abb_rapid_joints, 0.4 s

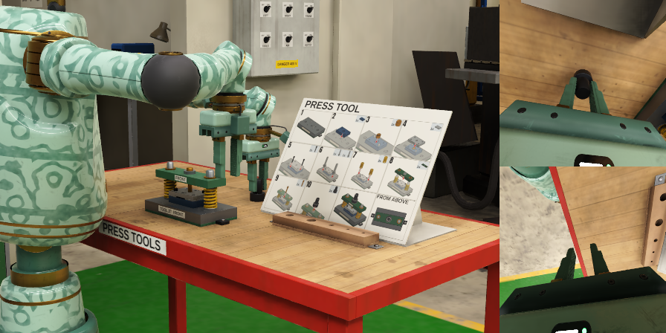R joints 90 60 -84 126 127 -114 -17, 380 -248 158, -2 0 -100, 87 50 -2, 29. L joints 77 28 -82 78 106 -103 22, 540 163 38, 0 0 -100, -86 -51 0, 24. Torso joints 351. Base. Camera 87 -1723 439, 22 96 -18, 97 -22 0
T_ROB_R: MoveAbsJ [90.3,60.2,-83.8,126.2,126.7,-113.8,-16.8], vmax, fine, tool0;
T_ROB_R: g_MoveTo 28.6;
T_ROB_L: MoveAbsJ [77.0,27.9,-82.1,78.0,105.9,-103.1,22.4], vmax, fine, tool0;
T_ROB_L: g_MoveTo 24.4;
Set_torso [350.7];
Set_base [0.0,0.0,0.0];

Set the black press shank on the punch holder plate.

T_ROB_R: MoveAbsJ [90.3,60.5,-83.8,126.3,126.7,-113.8,-16.8], vmax, fine, tool0;
T_ROB_L: MoveAbsJ [78.9,28.8,-82.5,80.8,108.4,-105.0,27.2], vmax, fine, tool0;
T_ROB_L: g_MoveTo 0.0;
Set_base [0.1,0.0,0.0];
